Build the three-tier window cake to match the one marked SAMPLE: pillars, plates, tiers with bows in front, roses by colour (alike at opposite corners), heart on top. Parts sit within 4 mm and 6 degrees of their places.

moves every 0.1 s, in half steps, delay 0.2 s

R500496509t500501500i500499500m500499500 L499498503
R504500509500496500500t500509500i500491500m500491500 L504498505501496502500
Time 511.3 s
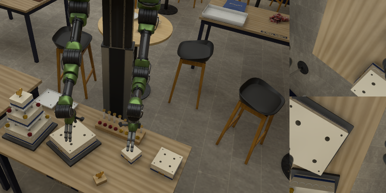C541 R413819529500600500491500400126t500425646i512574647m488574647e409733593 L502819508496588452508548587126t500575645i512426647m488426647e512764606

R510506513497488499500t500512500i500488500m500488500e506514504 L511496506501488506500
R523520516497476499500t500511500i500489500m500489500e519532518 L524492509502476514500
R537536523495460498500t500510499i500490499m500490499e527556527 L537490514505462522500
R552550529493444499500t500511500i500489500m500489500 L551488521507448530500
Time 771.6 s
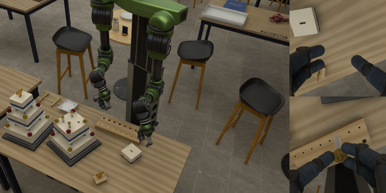C541 R451821583500600502428499570010t500487644i512513646m488515646e449787676 L522814509500600500553500415038t500528645i512473646m488473647e536788601

R378426440504508505500
R379436434503508503500
R381448427500508503500
R395472426496508501500
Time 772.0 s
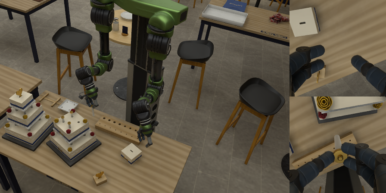C541 R432809573499600504431496573010t500487644i512513646m488515646e447789658 L522814509500600500553500415038t500528645i512473646m488473647e536788601

R415492428493506501500t500509497i500491497m500491497
R444512448492504499500
R469522469
R487520487t500511495i500490496m500490496
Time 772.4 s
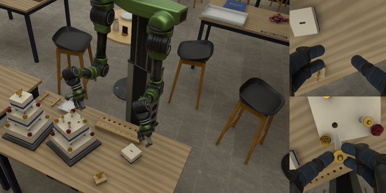C541 R417806562500600502434498575011t500486645i512514646m488515646e440788644 L521814509500600500553500415038t500528645i512473646m488473647e536788601

Rt500509496i500492497m500492497
Rt500509497
hold
hold
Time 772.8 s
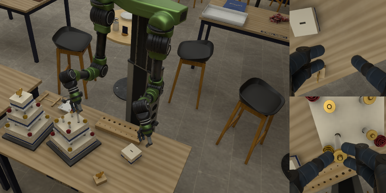C541 R416809560500600500434500575011t500486644i512513646m488515646e440788644 L522814509500600500553500415038t500528645i512473646m488473647e536788601

R504502499501500504500
R509502498504500507500
R509506498504500507500
R506512501t500508496i500493497m500493497
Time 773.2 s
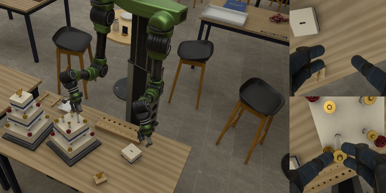C541 R416809559498600501434498575011t500486645i512513646m488515646e440788644 L522814509500600500553500416038t500528645i512473646m488473647e536788601

R503516500t500508497
R501516502501500502500
R500512503t500509496i500492497m500492497
R500506503t500510496
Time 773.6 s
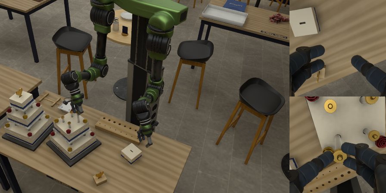C541 R416812559496600502434496575011t500486645i512513646m488515646e440788644 L522814509500600500553500415038t500528645i512473646m488473647e536788601

hold
Rt500510496i500491497m500491497
hold
hold
R501506502
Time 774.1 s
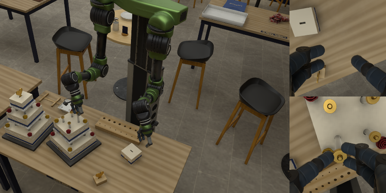C541 R416813559496600503434495575011t500486644i512513646m488515646e441788644 L522814509500600500553500415038t500528645i512473646m488473647e536788601

R501516502
R503530503
R501542504
R500544503
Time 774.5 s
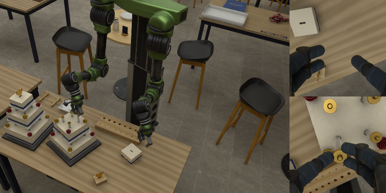C541 R416815559496600503434495575011t500486644i512513646m488515646e441788645 L522814509500600500553500415038t500528645i512473646m488473647e536788601

R500542503
R500534503
R501524502
R501514502
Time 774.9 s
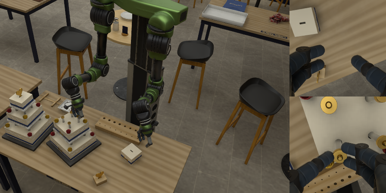C541 R416821559496600503434495575011t500486644i512513646m488515646e442788647 L522814509500600500553500415038t500528645i512473646m488473647e536788601

R501506502
hold
Ri500490496
Rt500512495i500489495m500489496
Rt500514494i500487495m500488495
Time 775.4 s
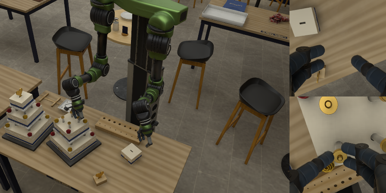C541 R416823559496600503434495575010t500486644i512513646m488514646e442788647 L522814509500600500553500415038t500528645i512473646m488473647e536788601

Rt500511495i500490496m500490496
Rt500504499i500497499m500497499
R500498503t500499500i500501500m500501500
Rt500498500i500502500m500502500
Rt500497500i500503500m500503500
R501500502t500496500i500504500m500504500
Rt500493500i500508500m500507500
Rt500494501m500505501
Ri500504501
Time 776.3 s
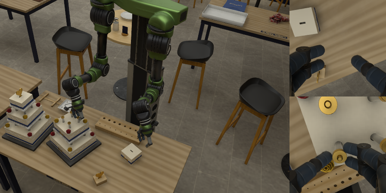C541 R416823559496600503434495575019t500482645i512518646m488519646e442788647 L522814509500600500553500415038t500528645i512473646m488473647e536788601

R501496502t500495501i500505501m500504501
R500486503t500487500i500512500m500512500
R500474503t500480500i500520500m500520500
R499466511499502498500t500475500i500525500m500525500
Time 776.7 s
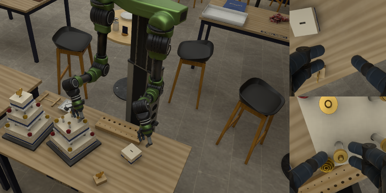C541 R416823559496600503434495575032t500475646i512525647m488524647e442788647 L522814509500600500553500415038t500528645i512473646m488473647e536788601

R499466527500504497500t500473500i500527500m500527500
R496480555499506496500t500475500i500525500m500528499
R493496583498510494500t500478500i500523500m500522500
R486512609498514494500t500486500i500517499m500515499
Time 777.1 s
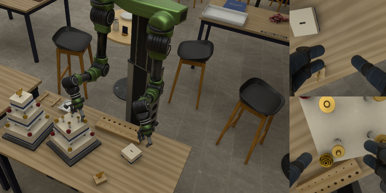C541 R416818561496600502435496576091t500445646i512553647m488553648e442788649 L522814509500600500553500415038t500528645i512473646m488473647e536788601

R482524626499518493500t500491499i500509499m500508499
R473532634499522493500
R468540635501524494500
R461546633502528493500
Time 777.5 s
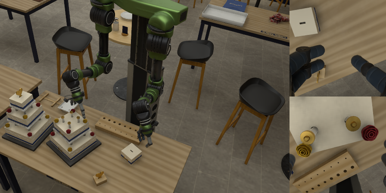C541 R414820578500600501441499581126t500427646i512574647m488573647e450789662 L522814509500600500553500415038t500528645i512473646m488473647e536788601

R458550628503530495500
R449556624506532495500
R444560618505536496500
R438566613506540498500
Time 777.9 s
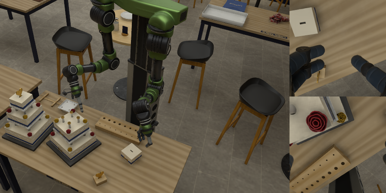C541 R408827598504600501454501589126t500425645i512574647m488574647e462787670 L522814509500600500553500416038t500528645i512473646m488473647e536788601

R434570609506544498500
R432572603507546499500
R432574600507548502500
R435574595507550505500
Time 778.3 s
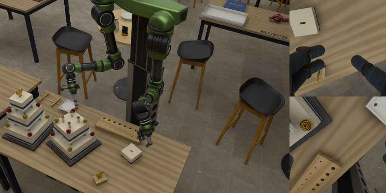C541 R398838616507600502474500597126t500425645i512574647m488574647e468786667 L522814509500600500553500415038t500528645i512473646m488473647e536788601

R438574592505550506500
R442574587504550507500
R445574584502550509500
R446578583502550509500
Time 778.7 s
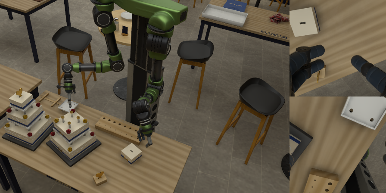C541 R388849631507600502501498600126t500425645i512574647m488574647e469786661 L522814509500600500553500415038t500528645i512473646m488473647e536788601

R449582580502548509500
R453584572502544509500
R461582560501538507500
R475570542499526506500
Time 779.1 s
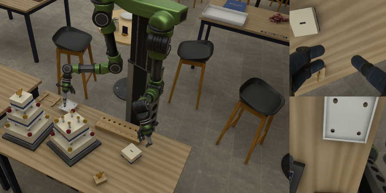C541 R380862643504600501528498596126t500425645i512574647m488574647e466787657 L522814509500600500553500415038t500528645i512473646m488473647e536788601

R486554524
R496534511
hold
hold
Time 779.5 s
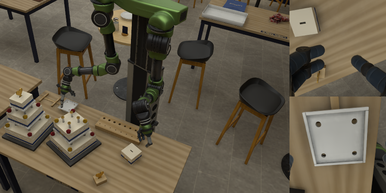C541 R375872650501600500541499591126t500425645i512574647m488574647e463788656 L521814509500600500553500415038t500528645i512473646m488473647e536788601

hold
hold
R500508500500500503500
R499516498
R499532498
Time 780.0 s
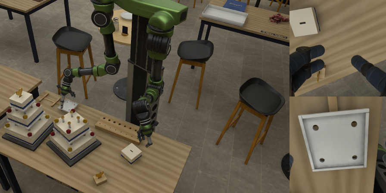C541 R375874650501600500541499591126t500425645i512574647m488574647e462788656 L522814509500600500553500415038t500528645i512473646m488473647e536788601

R499542498
R500548500
R501544502
R501536502
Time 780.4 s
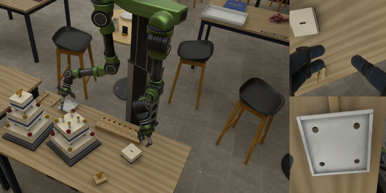C541 R375879649500600500541500591126t500425645i512574647m488574647e460788656 L522814509500600500553500415038t500528645i512473646m488473647e536788601

R501528502
hold
hold
hold
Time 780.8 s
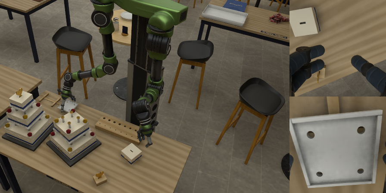C541 R375885649500600500541500591126t500425645i512574647m488574647e458788657 L521814509500600500553500415038t500528645i512473646m488473647e536788601

hold
hold
Rt500506500i500495500m500495500
hold
Rt500505500i500495500m500495500
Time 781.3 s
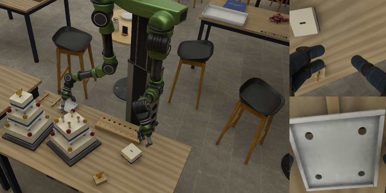C541 R375885649500600500541500591126t500427645i512573647m488572647e458788657 L522814509500600500553500415038t500528645i512473646m488473647e536788601

Rt500505500i500496500m500496500
Rt500505500i500495500m500495500
Rt500505500i500496500m500496500
Rt500501500i500496500m500499500
Rt500504501i500498501m500498501
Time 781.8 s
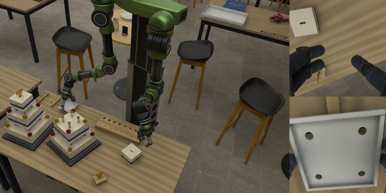C541 R375885649500600500541500591113t500435645i512565647m488565647e458788657 L522814509500600500553500415038t500528645i512473646m488473647e536788601

Rt500509502i500494502m500493502
Rt500515502i500490502m500489502
R500494500t500515502i500489502m500488502
R500482500i500488502m500488502
R500466497m500487502
R502448490500496500500
R504428476500490500500
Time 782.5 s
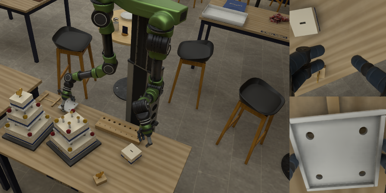C541 R375884649500600500541500591110t500437646i512564647m488564647e459788656 L521814509500600500553500415038t500528645i512473646m488473647e536788601

R505410459500484500500
R509396441500476500500
R512390426500470500500
R512388417500466500500
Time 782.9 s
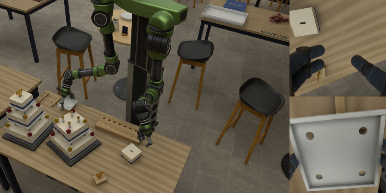C541 R375873645500600501536500593110t500437646i512564647m488564647e464787657 L521814509500600500553500416038t500528645i512473646m488473647e536788601

R516388412499464498500
R515390408497462500500
R515392405497460500500
R515396402499460498500
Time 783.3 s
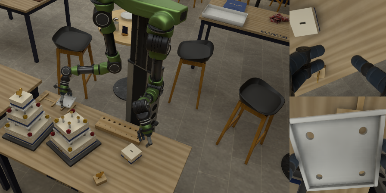C541 R377856632499600501519499598110t500437646i512564647m488564647e465787661 L522814509500600500553500415038t500528645i512473646m488473647e536788601

R518396400497458497500
R520400398497458497500
R523402396496456498500
R525406392496456498500
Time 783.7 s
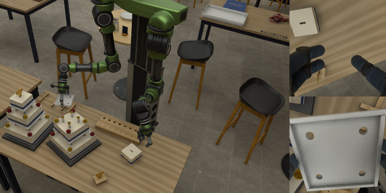C541 R380839617499600501496499600110t500437646i512564647m488564647e460788663 L522814509500600500553500415038t500528645i512473646m488473647e536788601

R528410389496456498500
R533416385497454497500
R539426383497452497500
R547438381497452497500
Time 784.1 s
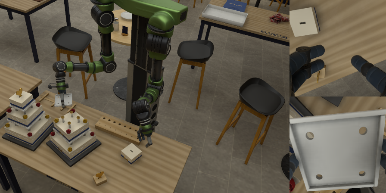C541 R383825599500600499473501596110t500437646i512564647m488564647e449789659 L521814509500600500553500415038t500528645i512473646m488473647e536788601

R556452379497450500500
R563466378497450500500
R567480380498452501500
R566494389500454500500
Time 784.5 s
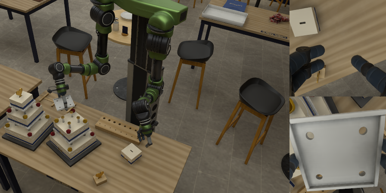C541 R391815581501600499449501586110t500437646i512564647m488564647e440788651 L521814509500600500553500415038t500528645i512473646m488473647e536788601

R562504402500460500500
R548512427500470500500
R531522456500482500500
R516522479
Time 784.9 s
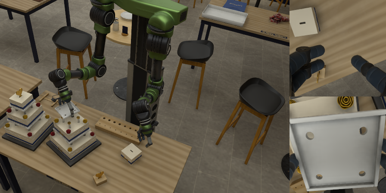C541 R401815563500600500430500571110t500437646i512564647m488564647e435787641 L522814509500600500553500415038t500528645i512473646m488473647e536788601

hold
hold
hold
R500500503
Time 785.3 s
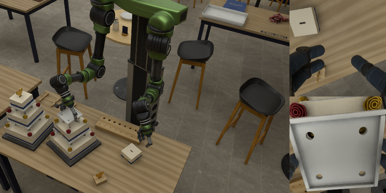C541 R404818559500600500426500567110t500437646i512564647m488564647e435787640 L522814509500600500553500415038t500528645i512473646m488473647e536788601

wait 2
R501498502500498500500
hold
R503500503500498503500
R503502503
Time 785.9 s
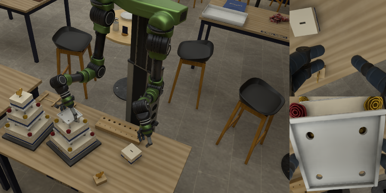C541 R403818559500600500425500567110t500437646i512564647m488564647e435787640 L522814509500600500553500416038t500528645i512473646m488473647e536788601

R503508503
R503512503
R503516503
R501516502
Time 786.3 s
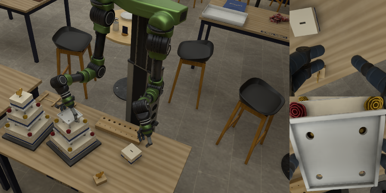C541 R404819559499600500425500566110t500437646i512564647m488564647e436787641 L522814509500600500553500415038t500528645i512473646m488473647e536788601

hold
hold
hold
hold
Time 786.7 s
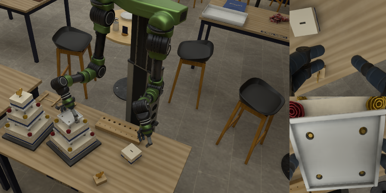C541 R404821559499600500425500566110t500437646i512564647m488564647e436787641 L522814509500600500553500415038t500528645i512473646m488473647e536788601

R500500503t500507501i500494501m500494501
Rt500499500i500500501m500500501
Rt500499500i500502500m500502500
Rt500498500i500503500m500503500
Rt500497500i500503500m500503500
Rt500490500i500506500m500507500
Ri500506500
hold
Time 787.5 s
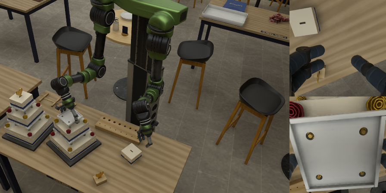C541 R404821559499600500425500566118t500433645i512569647m488569647e436787641 L522814509500600500553500415038t500528645i512473646m488473647e536788601

Rm500501500
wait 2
R501498502
R501492502
R501482502
R501472502
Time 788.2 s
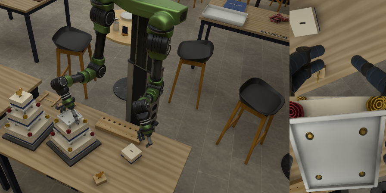C541 R404821559499600500425500566126t500425645i512574647m488574647e436787641 L522814509500600500553500415038t500528645i512473646m488473647e536788601

R501466502
R501470502
hold
hold
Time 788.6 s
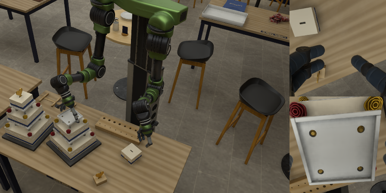C541 R404817559499600500425500566126t500425645i512574647m488574647e436787640 L522814509500600500553500415038t500528645i512473646m488473647e536788601

hold
hold
R513496503501500502500t500504500i500496500m500496500
R527492501503502503500t500504502i500497501m500497501
R552486501504504505500t500503500i500498499m500498499
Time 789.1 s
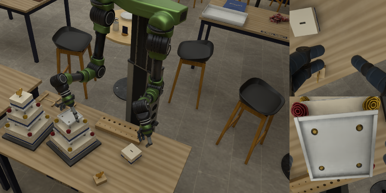C541 R404816559499600500425500566126t500425645i512574647m488574647e435787640 L522814509500600500553500415038t500528645i512473646m488473647e536788601

R577480499504504505500t500504501i500499500m500498500
R603482496505506506500t500509502i500494502m500494502
R624486494505506506500t500501500i500499500m500499500
R636496492504506505500t500497499i500501499m500501499
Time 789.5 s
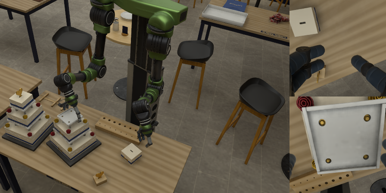C541 R412814559497600502426496567122t500430646i512570647m488570647e439787642 L522814509500600500553500416038t500528645i512473646m488473647e536788601

R640508491501506504500t500495498
R638524488500506500500
R635538485
R630552479497502497500
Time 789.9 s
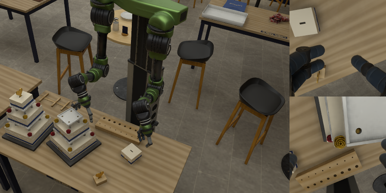C541 R433814557493600504429492570123t500430646i512570647m488569647e444788645 L522814509500600500553500416038t500528645i512473646m488473647e536788601

R627562478496500495500
R623570477
R619574475495500494500
R616578472
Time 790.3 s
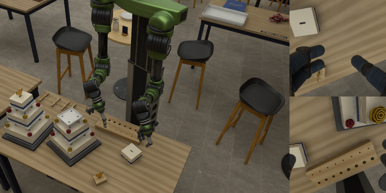C541 R453822553494600504430493571124t500429645i512570647m488570646e447788647 L522814509500600500553500415038t500528645i512473646m488473647e536788601

R614580471495498494500
R614582471
R612586473496498495500
R609588472496498495500
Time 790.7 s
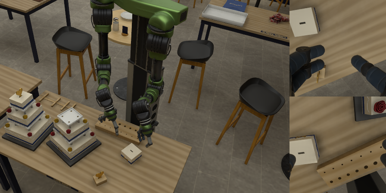C541 R472834549497600502429496570124t500429645i512570647m488570646e449788644 L522814509500600500553500416038t500528645i512473646m488473647e536788601

R606590472
R602592473
R598596474497498497500
R583594478
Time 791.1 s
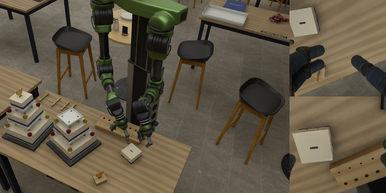C541 R489848544498600502428498570124t500429645i512570647m488570646e453786637 L522814509500600500553500415038t500528645i512473646m488473647e536788601

R566588482499498496500
R541572490
R522554495
R507532499
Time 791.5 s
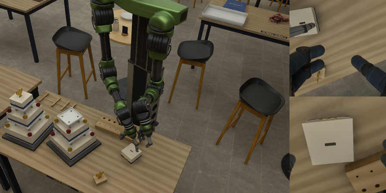C541 R502863540499600501428499569124t500429645i512570647m488570646e459783628 L522815509500600500553500415038t500528645i512473646m488473647e536788601

hold
hold
hold
hold
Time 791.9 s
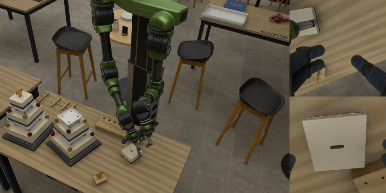C541 R504868540500600501428499569124t500429645i512570647m488570646e460782626 L522814509500600500553500415038t500528645i512473646m488473647e536788601

R501508502497502500500
R501518502
R503536503
R501548502
